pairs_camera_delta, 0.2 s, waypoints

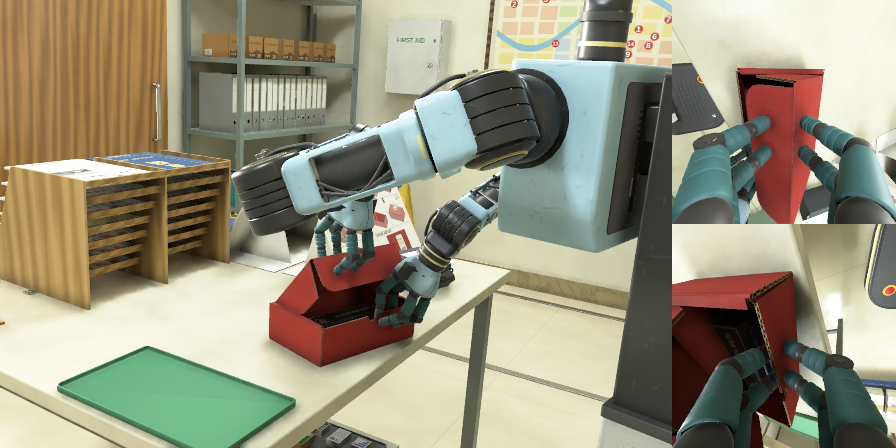R 99 177 1244, -52 80 30, 49 57 -65, 0, tips 18 -7 130, 19 6 130, -19 7 130, -19 -7 131. L 5 66 1196, -23 88 42, -61 -47 64, 29, tips 19 24 130, 19 -22 129, -19 -22 129, -19 23 130. Base. Camera 516, 5 -97 -23

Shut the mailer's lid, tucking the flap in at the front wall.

R: position x=+0 y=+1 z=+1 rotation rx=+0.2 ry=+0.1 rz=+0.0 thumb thumb_x=+0 thumb_y=+19 thumb_z=-11 index index_x=+0 index_y=-26 index_z=-17 middle middle_x=+0 middle_y=-25 middle_z=-14 ring ring_x=+0 ring_y=+32 ring_z=-23 | L: position x=-7 y=+8 z=+10 rotation rx=+0.4 ry=+0.0 rz=+0.0 grip=+16 thumb thumb_x=+0 thumb_y=+7 thumb_z=+1 index index_x=+0 index_y=-9 index_z=+2 middle middle_x=+0 middle_y=-9 middle_z=+2 ring ring_x=+0 ring_y=+8 ring_z=+1 | base forward=+0 left=+0 turn_left=+0.0
